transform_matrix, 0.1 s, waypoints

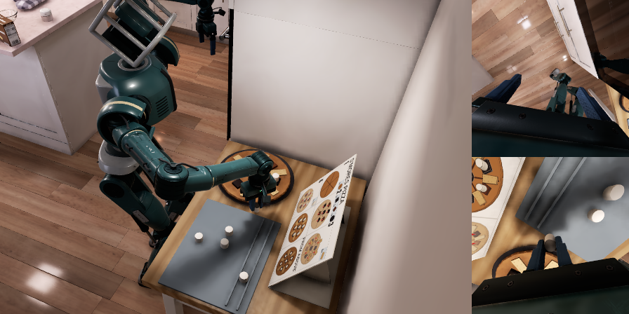R 487 -298 84, -1 0 -100, -86 -51 0, 21. L 221 443 264, 1 0 -100, 52 -85 0, 110. Base. Camera 458 -1181 1176, -4 71 -70, 100 8 3
right matrix: 0.514 -0.858 -0.006 0.487 -0.858 -0.514 0.000 -0.298 -0.003 0.005 -1.000 0.084; gripper: 0.021
left matrix: 0.852 0.524 0.007 0.221 0.523 -0.852 0.003 0.443 0.008 0.001 -1.000 0.264; gripper: 0.110
base: 0.000 0.000 0.000

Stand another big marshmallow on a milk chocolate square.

right matrix: 0.558 -0.830 -0.005 0.500 -0.830 -0.558 0.008 -0.234 -0.010 -0.001 -1.000 0.091; gripper: 0.019
left matrix: 0.854 0.520 0.005 0.220 0.520 -0.854 -0.003 0.444 0.003 0.006 -1.000 0.264
